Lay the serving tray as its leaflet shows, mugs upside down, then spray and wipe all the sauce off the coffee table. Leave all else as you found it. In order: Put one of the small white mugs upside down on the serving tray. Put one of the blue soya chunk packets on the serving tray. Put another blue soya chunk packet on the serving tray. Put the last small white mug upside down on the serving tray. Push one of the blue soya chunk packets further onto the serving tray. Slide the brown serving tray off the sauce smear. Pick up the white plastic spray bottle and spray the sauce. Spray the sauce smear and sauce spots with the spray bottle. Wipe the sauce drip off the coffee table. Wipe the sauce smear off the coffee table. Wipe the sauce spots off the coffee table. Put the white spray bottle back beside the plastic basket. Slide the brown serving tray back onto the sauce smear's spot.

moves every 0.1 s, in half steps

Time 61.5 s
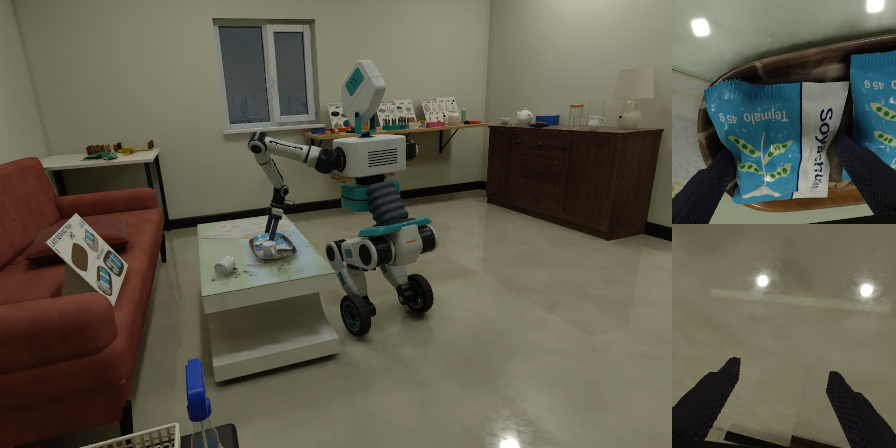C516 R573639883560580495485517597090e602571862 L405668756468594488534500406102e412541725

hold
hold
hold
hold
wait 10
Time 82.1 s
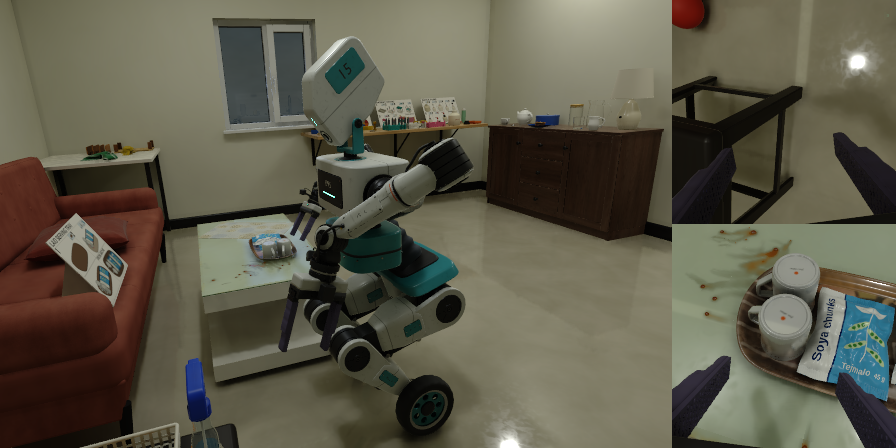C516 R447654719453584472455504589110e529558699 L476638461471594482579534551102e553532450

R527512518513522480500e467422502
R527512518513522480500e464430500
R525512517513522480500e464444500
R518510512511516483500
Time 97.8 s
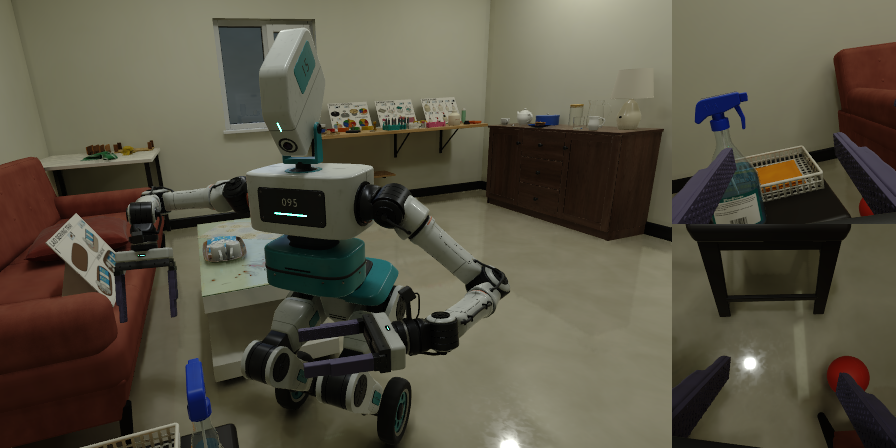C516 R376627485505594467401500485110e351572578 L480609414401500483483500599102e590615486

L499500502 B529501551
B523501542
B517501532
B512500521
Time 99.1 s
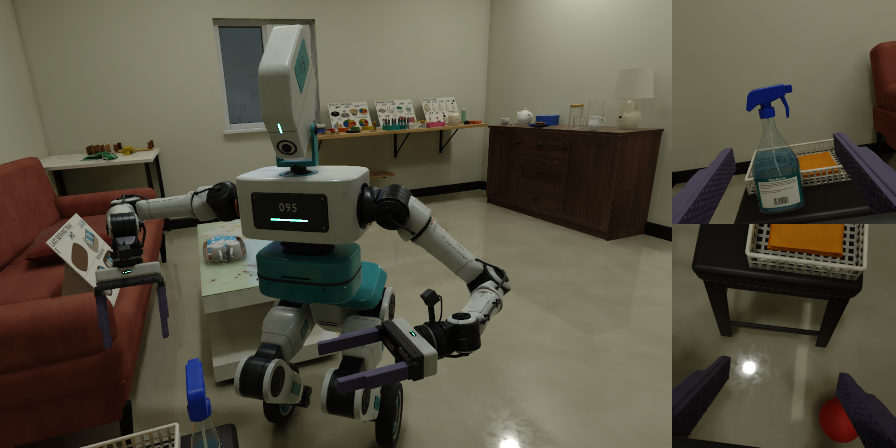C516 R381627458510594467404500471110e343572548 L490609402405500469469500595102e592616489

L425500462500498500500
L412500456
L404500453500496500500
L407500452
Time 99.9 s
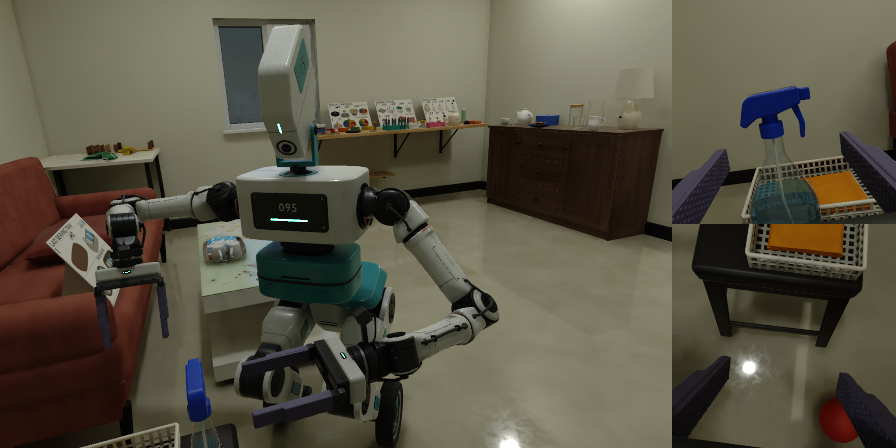C516 R381627458510594467404500471110e343572548 L461609388406500467467500594115e576620464

L501500498
hold
L497500498
L477500492
L455500485500498500500
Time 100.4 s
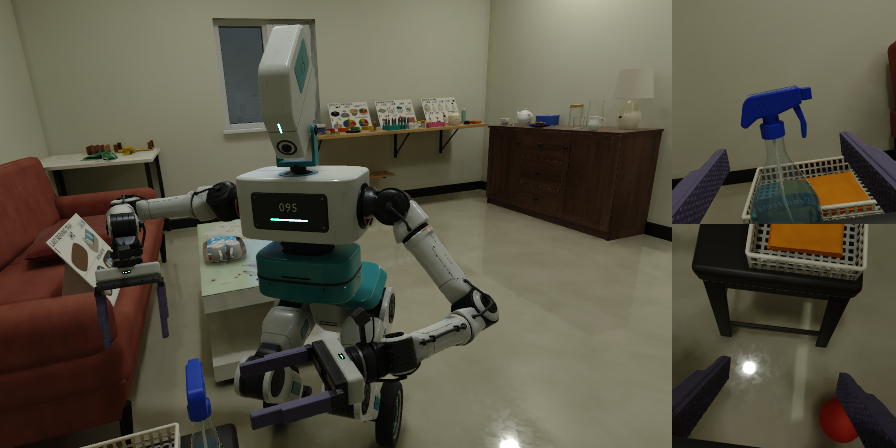C516 R381627458510594467404500471110e343572548 L459609387406500467467500594115e574620463

L444500480
L443500477
L445500478
L450500481
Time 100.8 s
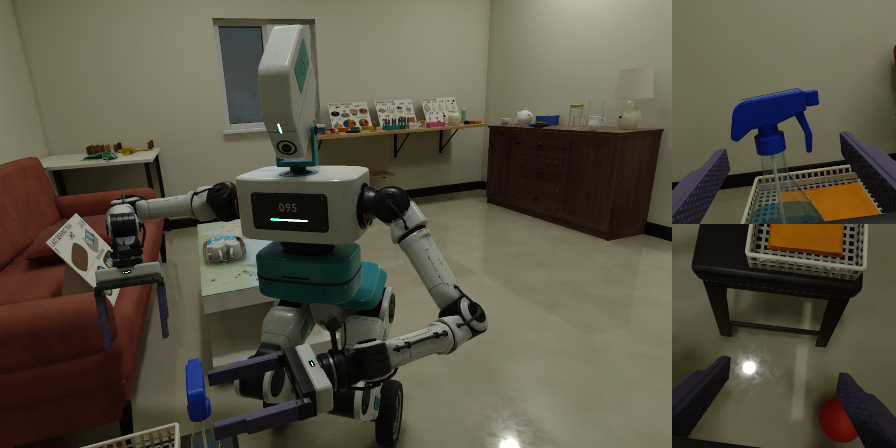C516 R381627458510594467404500471110e343572548 L446609382406500466466500594115e565620455

L455500485
L462500485501498498460
L476502489501498498460
L491502496498500499460
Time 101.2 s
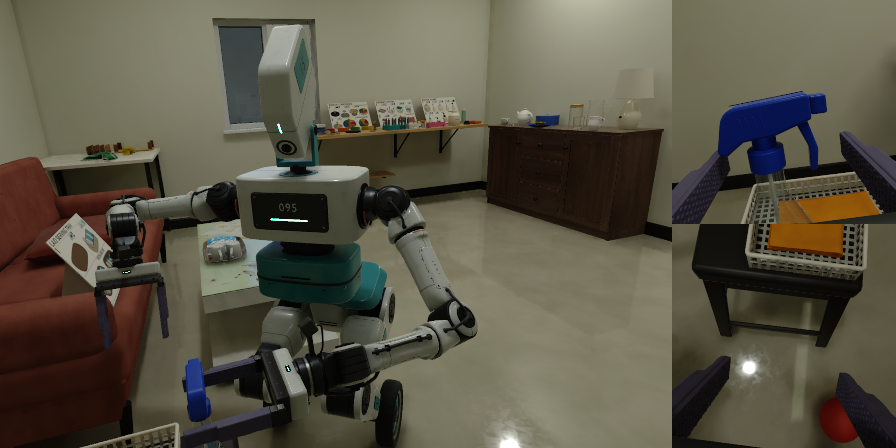C516 R381627458510594467404500471110e343572548 L438609379406500465465500594115e559620450

hold
L500500500500500500460
L500500500500500500474
hold
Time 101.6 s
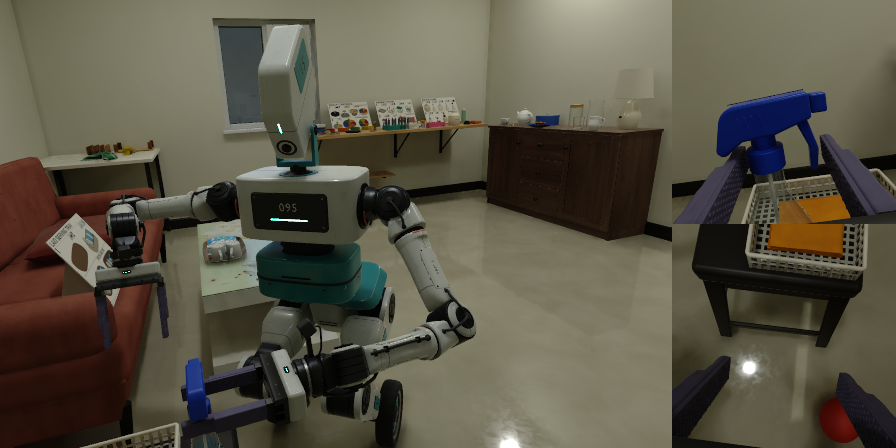C516 R381627458510594467404500471110e343572548 L438609379406500465465501594075e558620450

hold
hold
L500500500502500501500
hold
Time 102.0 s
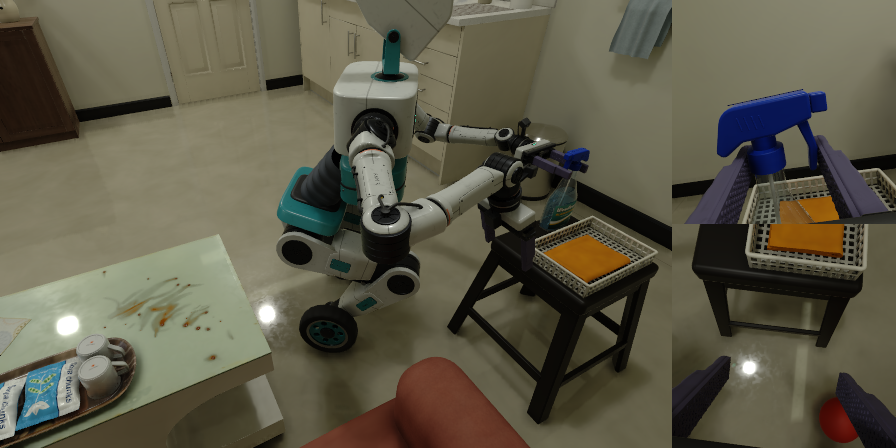C536 R604659439531594514542500409110e520604389 L674641506547500412412501453062e587652615

L500500500499500501497
hold
hold
R525502511500500500470 L499474501
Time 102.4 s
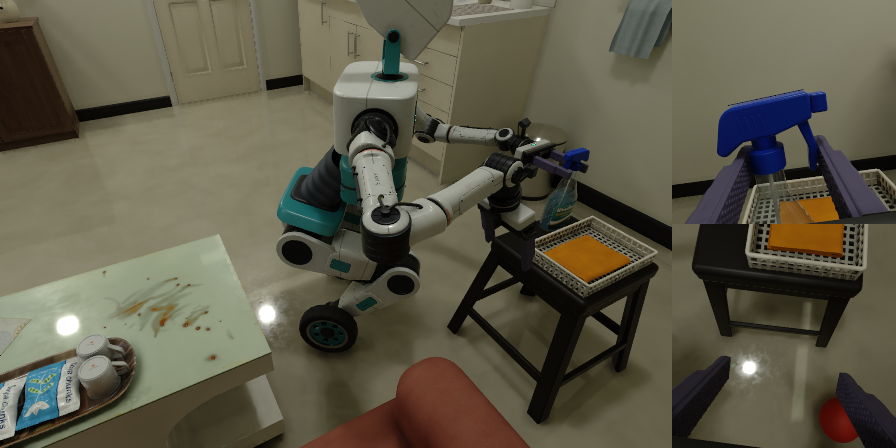C536 R604659439531594514542500409110e520604389 L674641506547500412412501453062e587652615

R553506525 L496448502
R576510538500498500500 L486426509
R591510545 L470432524
R598512549499498499500 L446452546
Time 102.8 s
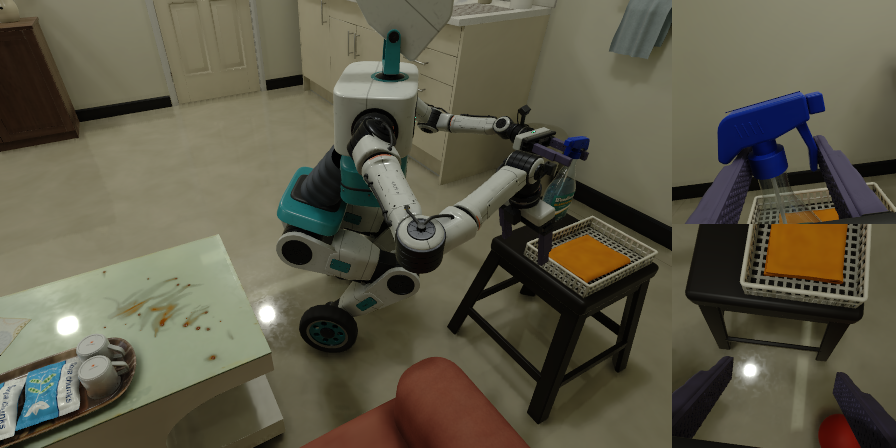C536 R620661447530594515543501410094e540614393 L671630509547501412412500453062e590644624

R599510548 L423466560e451462585
R599510548 L412476566e436456590
R599510548500498497500 L413478562e433452585
R599512548 L428484551
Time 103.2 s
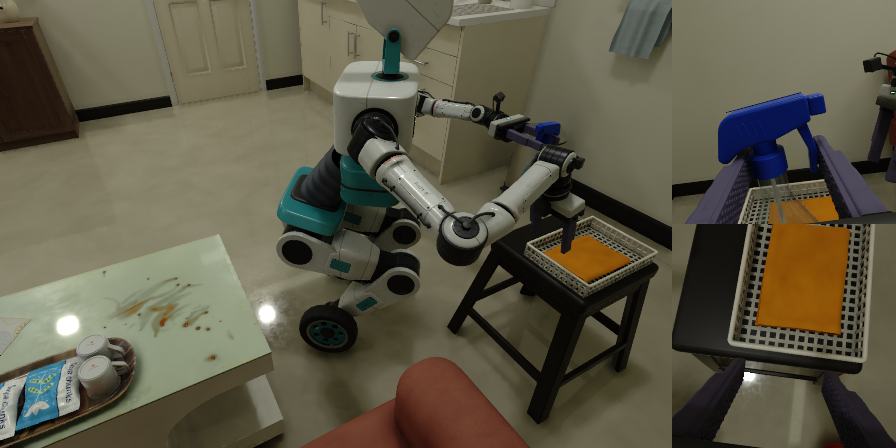C536 R641664457530594515545500411080e562619405 L654625523548501412412500452062e577634643

R601512546 L447486536
R599510548500498497500 L471488517
R596510545 L492492503
R580508536
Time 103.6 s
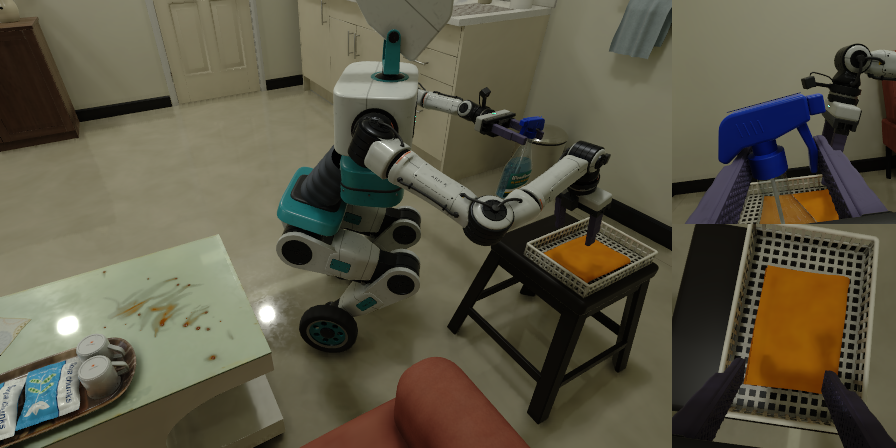C536 R663666467529594516546501411080e579619421 L646624528547500412412500453062e571629649

R560506526500500497500
R532502512
hold
R501500499
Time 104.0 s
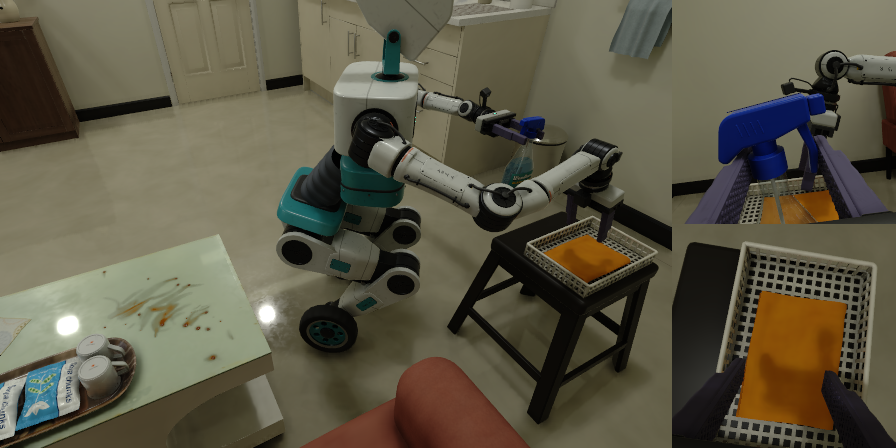C536 R671667471530594516546500411080e584617428 L646624528547500412412500453062e571630649

hold
R501502499
R507520495
R514542493
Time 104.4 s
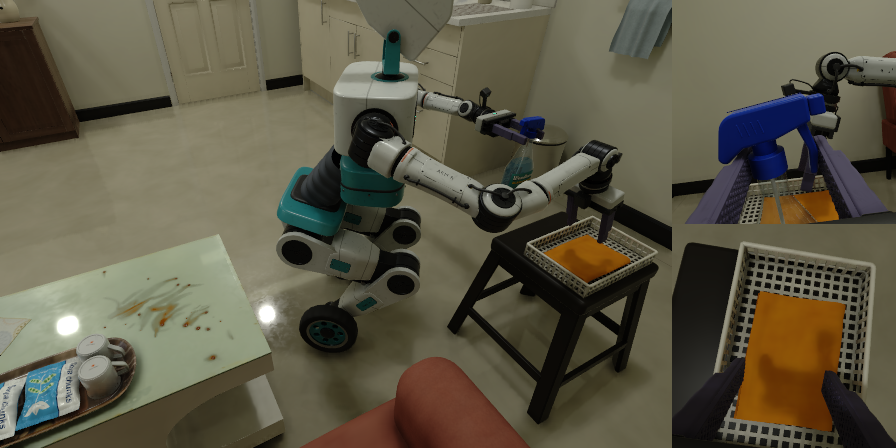C536 R671669470530594516546500411080e584618428 L646624528547500412412500453062e571630649

R519556493500502500500
R521558492
R518552495
R514540499
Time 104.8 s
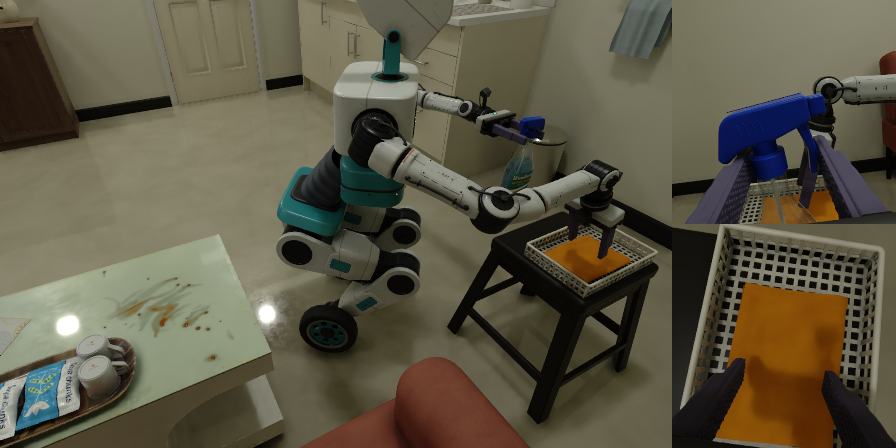C536 R676681469530594516545500411080e585622432 L647624528547500412412500453062e571630649

R513534503
R510534504
R509530505
R510524504499502499460
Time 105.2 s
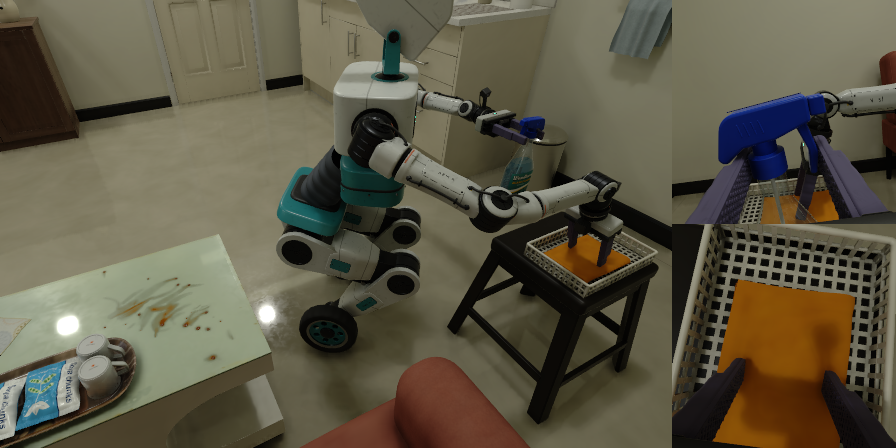C536 R678689470530594516545500411080e586624436 L646624528547500412412500453062e571630649

R506516502499502499460
R501508501500500500490
R499504499500500500490
R499504499500500500490
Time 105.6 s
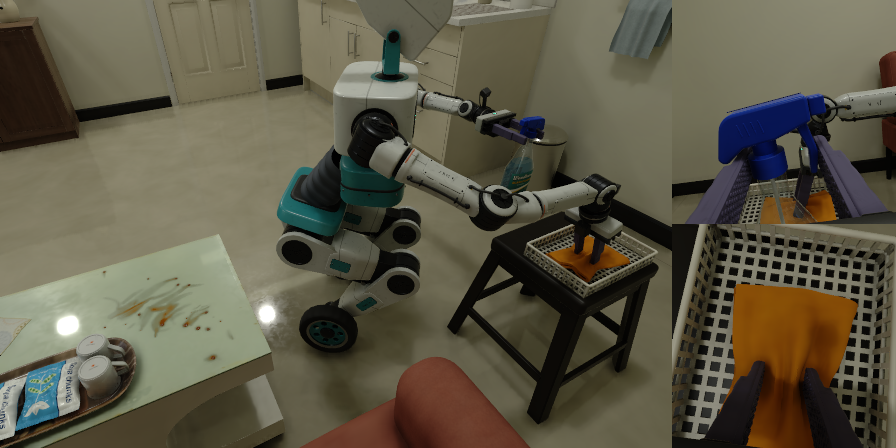C536 R679690470531594515545500411041e586624437 L646624528547500412412500453062e571630649

R499506499500500500490
R499504499500500500490
R499504499499500501490
R499504499499500501490
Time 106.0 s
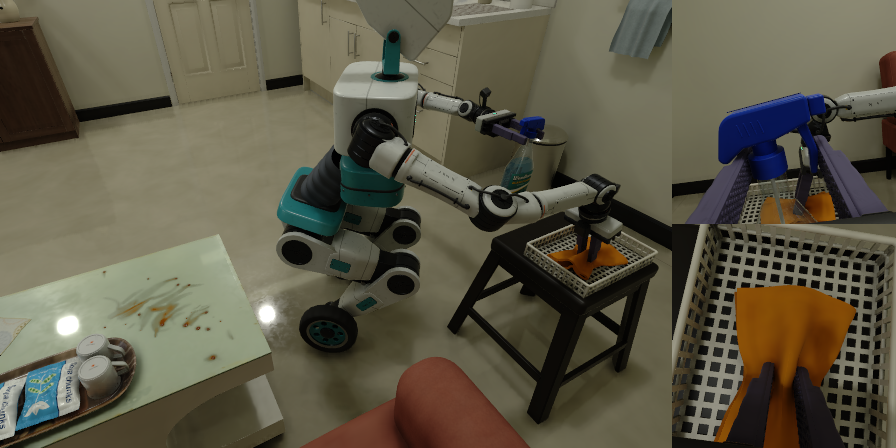C536 R679690470531594515545500411022e586624438 L646624528547500412412500453062e571630649

R499504499500500500490
R497504497500500500490
R497506497500500500493
R497506497499502501493
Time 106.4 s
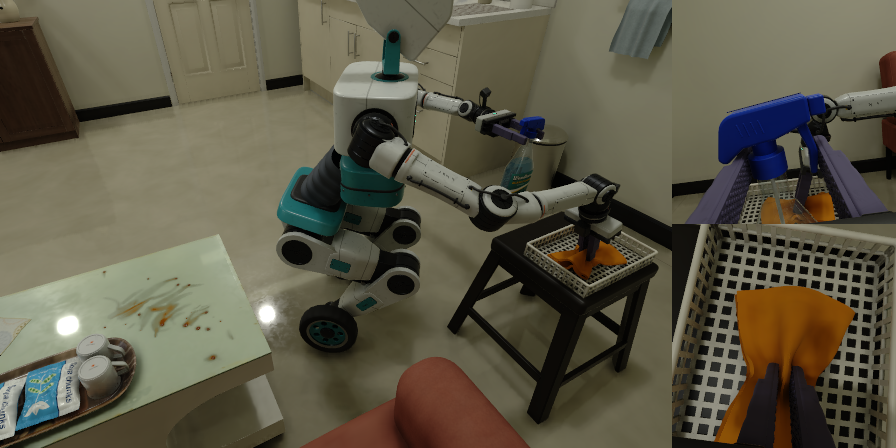C536 R679690471531594515545499411012e586624437 L646624528547500412412500453062e571630649

R497504497499502501494
R499506499501500501494
R499506499501500501494
hold
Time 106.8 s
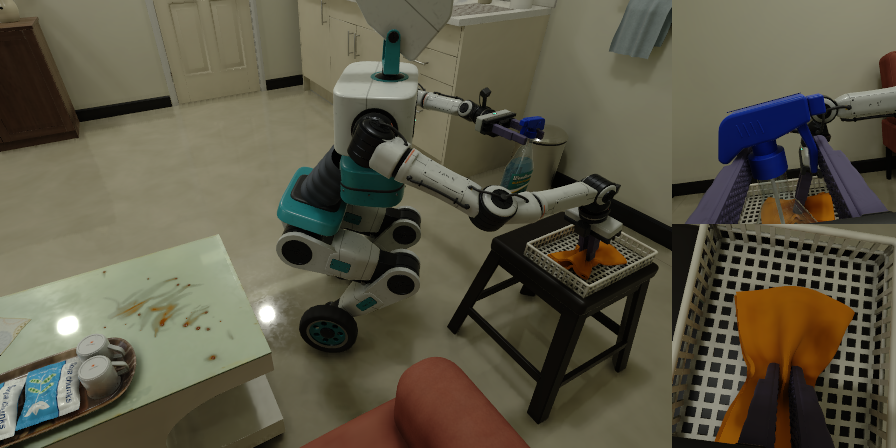C536 R679690471531594516545500410011e586624437 L646624528547500412412500453062e571630649

R497500497
R497478497
R497452497
R500426500
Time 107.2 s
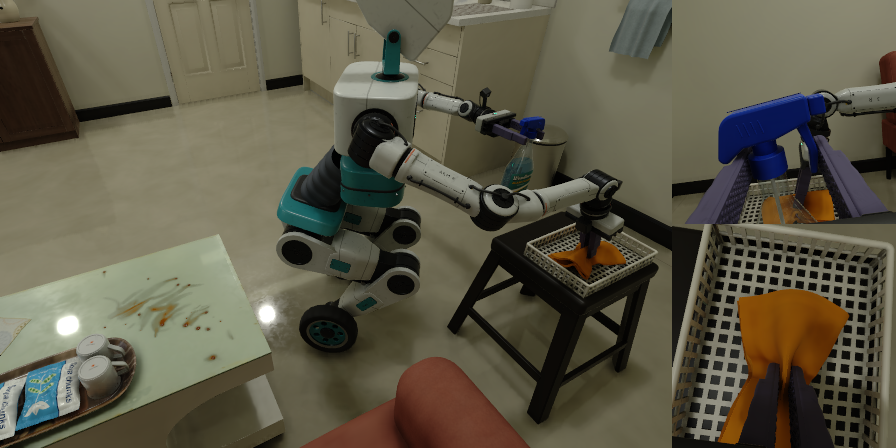C536 R679685470531594515544500410011e586623436 L646624528547500412412500453062e571630649

R500416500
R496412499
R486416495
R459434485
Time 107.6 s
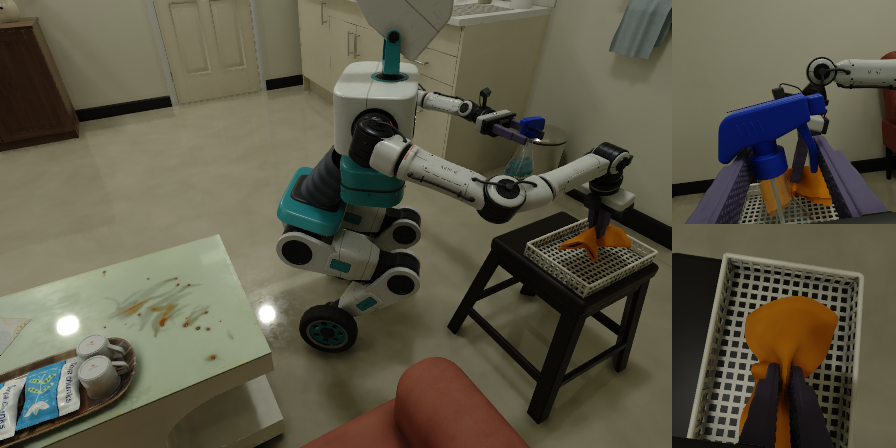C536 R677667470531594515544500410011e587615432 L646624528547500412412500453062e571630649

R431454479
R410476471
R400490468
R396496467
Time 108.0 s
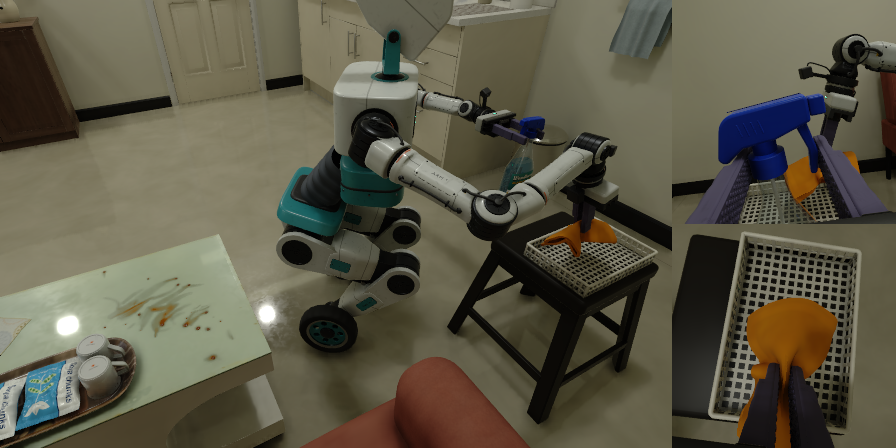C536 R660660464532594515544499410011e576616416 L646624528547500412412500453062e571630649

R396496467500498503500
R396496467
R396496467
R396498467
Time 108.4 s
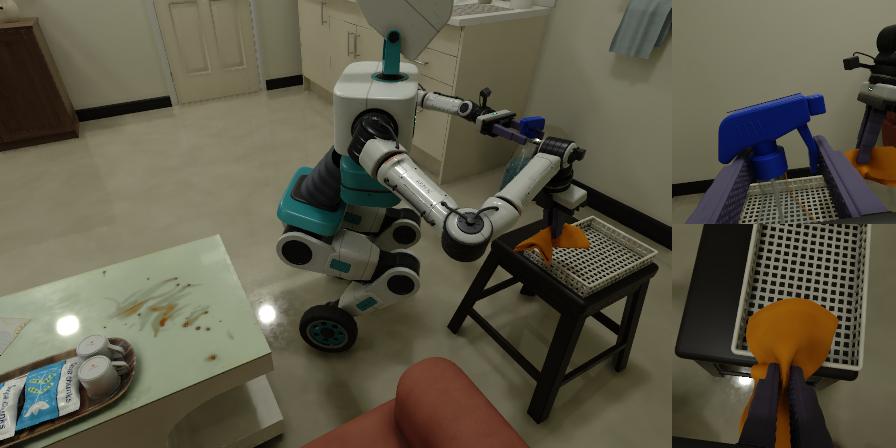C536 R640659458532594515545499410011e559617402 L646624528547500412412500453062e571630649

R396496467
R396496467
R396496467
R397496468
